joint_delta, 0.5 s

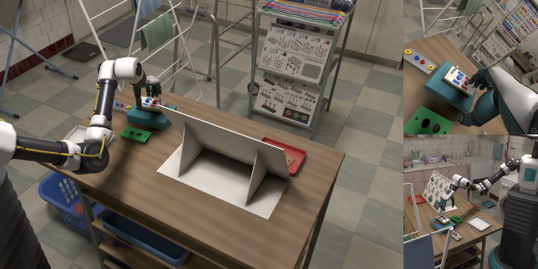R joints 33 34 90 25 -85 12, 560 -460 139, 0 0 -100, 97 -25 1, 69, tips 15 5 124, 21 89 125, 4 89 126, -13 90 121, -27 91 108. Torso joints 360. Base. Camera -612 -786 993, 76 7 -65, 9 -100 -1

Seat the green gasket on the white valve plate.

R283588624550601614501t500500500i500500500m500500500r500500500l500500500 B500500500
